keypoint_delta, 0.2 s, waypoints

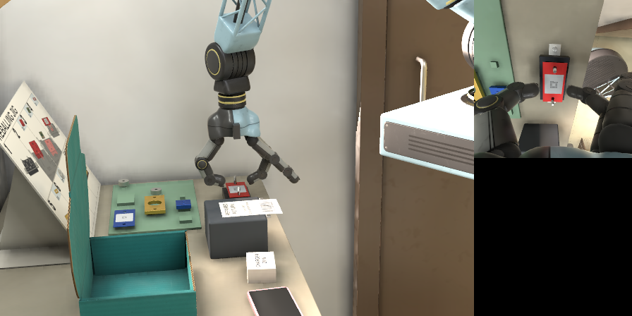R -19 597 1639, 2 100 0, 99 -2 12, 47, tips 0 -36 158, 30 122 160, 0 34 160, -30 124 157. Camera 642, -1 31 95, 100 3 0

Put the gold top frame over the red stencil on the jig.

R492490498504500500496500499t500500500i500503497m500497500r500500500
